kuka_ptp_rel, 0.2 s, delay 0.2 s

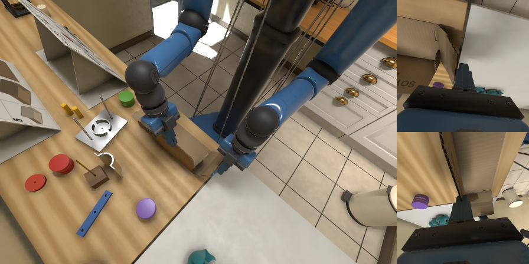R joints -19 6 97 24 -94 -68, 449 4 111, 0 43 -91, -100 1 0, 2. L joints -8 -18 115 -2 -77 8, 393 180 73, 34 -1 -94, 1 100 0, 0. Torso joints 774. Base. Camera 630 183 634, -44 -23 -87, -65 75 13

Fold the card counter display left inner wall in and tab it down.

R: GRIP(0.0)
L: PTP_REL {A1 -3.91, A2 0.88, A3 0.61, A4 -1.54, A5 -1.86, A6 3.71}
L: GRIP(40.0)
